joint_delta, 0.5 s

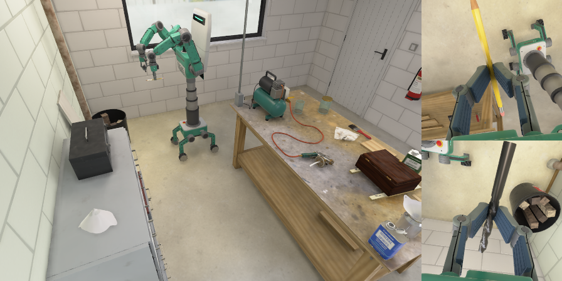R joints 147 5 38 95 -27 -63 137, 479 -90 293, 0 0 -100, 100 -4 0, 10. L joints 165 8 7 107 -11 -60 7, 449 288 328, 0 0 -100, -6 -100 0, 7. Torso joints 358. Base. Camera 808 2425 1236, -32 -72 -61, -92 39 1

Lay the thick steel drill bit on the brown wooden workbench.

R500499500500500500500496 L500501500500500500500494 B417499500
